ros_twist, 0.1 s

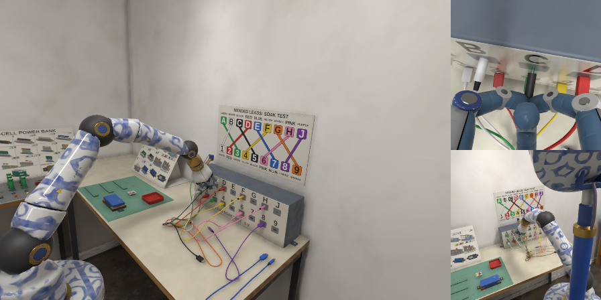R 715 63 128, 56 10 -82, -25 -93 -28, 9, tips 0 -7 134, 4 8 133, 18 -10 96. Base. Camera 30 -677 561, 70 67 -24, 70 -71 6

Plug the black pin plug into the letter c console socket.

twist: {linear: {x: 0.000, y: 0.000, z: 0.000}, angular: {x: 0.02, y: -0.05, z: 0.02}}
gripper: {position: 0.000}
thumb: {thumb_x: 0.000, thumb_y: 0.000, thumb_z: 0.000}
index: {index_x: 0.000, index_y: 0.000, index_z: 0.000}
middle: {middle_x: 0.000, middle_y: 0.000, middle_z: 0.000}
cmd_vel: {linear: {x: 0.000, y: 0.000}, angular: {z: 0.00}}
